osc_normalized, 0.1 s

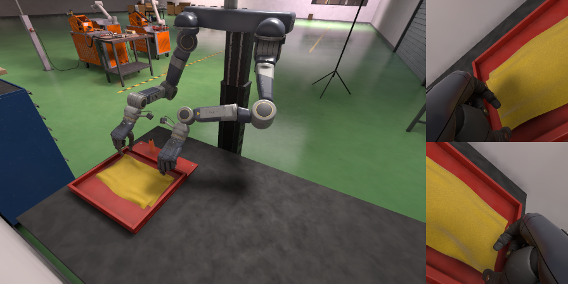R 563 -239 66, 10 0 -100, 100 0 10, 18, tips 15 24 124, 15 70 126, 6 43 74, -10 41 65, -22 39 59. L 563 7 66, 10 0 -100, -100 0 -10, 18, tips 15 -24 124, 15 -70 125, 7 -44 74, -10 -40 66, -21 -39 60. Base. Camera 995 451 654, -71 -38 -59, -49 87 3

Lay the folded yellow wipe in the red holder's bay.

[-0.026, -0.002, 0.106, 0.000, 0.000, 0.000, 0.64, 0.000, 0.000, 0.000, 0.000, 0.000, 0.000, 0.000, 0.000, 0.000, 0.000, -0.006, -0.001, 0.000, 0.000, 0.000, -0.023, -0.003, 0.099, 0.000, 0.000, 0.000, 0.63, 0.000, 0.000, 0.000, 0.000, 0.000, 0.000, 0.000, 0.000, 0.000, 0.000, 0.000, 0.000, 0.000, 0.000, 0.000, 0.000, 0.000, 0.000]
